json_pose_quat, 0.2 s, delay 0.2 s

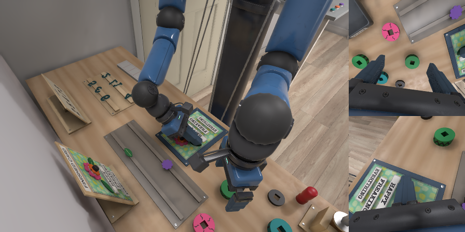R 382 153 31, -32 66 -68, 90 44 1, 0. L 481 310 119, 1 0 -100, -69 -73 -1, 94. Camera 709 342 556, -50 -44 -74, -68 73 3
{"right": {"position": [0.382, 0.153, 0.031], "rotation": [0.339, -0.482, -0.779, -0.214], "gripper": 0.000}, "left": {"position": [0.481, 0.310, 0.119], "rotation": [0.002, -0.929, 0.369, -0.004], "gripper": 0.094}}

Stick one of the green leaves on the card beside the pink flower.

{"right": {"position": [0.379, 0.154, 0.020], "rotation": [0.338, -0.484, -0.779, -0.210]}}
